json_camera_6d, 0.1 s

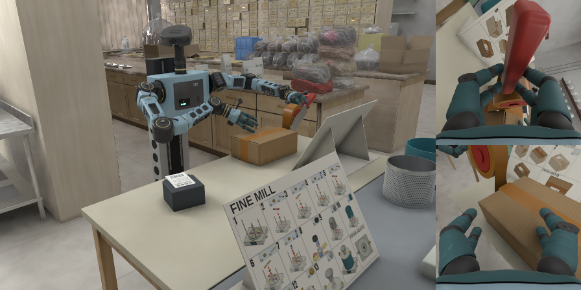R 177 -100 1708, 90 43 5, -8 28 -96, 100, tips 19 -58 131, 19 58 131, -19 59 131, -19 -58 131. L 446 -202 1789, 30 46 -84, -33 -77 -54, 15, tips 18 18 131, 19 -13 129, -19 -16 129, -19 15 131. Base. Camera 1396, -3 -95 -33
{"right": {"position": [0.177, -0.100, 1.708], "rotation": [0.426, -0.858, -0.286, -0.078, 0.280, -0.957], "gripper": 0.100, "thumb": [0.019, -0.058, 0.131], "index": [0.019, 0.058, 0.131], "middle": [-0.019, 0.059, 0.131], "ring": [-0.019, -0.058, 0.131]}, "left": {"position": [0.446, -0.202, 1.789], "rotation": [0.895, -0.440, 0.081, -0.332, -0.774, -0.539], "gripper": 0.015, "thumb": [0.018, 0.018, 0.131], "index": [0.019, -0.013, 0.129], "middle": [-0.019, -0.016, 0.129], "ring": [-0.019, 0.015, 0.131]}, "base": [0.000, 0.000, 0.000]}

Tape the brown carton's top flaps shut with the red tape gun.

{"right": {"position": [0.177, -0.092, 1.711], "rotation": [0.434, -0.839, -0.327, -0.083, 0.325, -0.942], "gripper": 0.100, "thumb": [0.019, -0.058, 0.131], "index": [0.019, 0.059, 0.131], "middle": [-0.019, 0.049, 0.133], "ring": [-0.019, -0.058, 0.131]}, "left": {"position": [0.462, -0.196, 1.806], "rotation": [0.904, -0.416, 0.095, -0.309, -0.792, -0.526], "gripper": 0.000, "thumb": [0.018, -0.012, 0.116], "index": [0.020, 0.023, 0.104], "middle": [-0.018, 0.023, 0.102], "ring": [-0.018, -0.025, 0.104]}, "base": [0.000, 0.000, 0.000]}
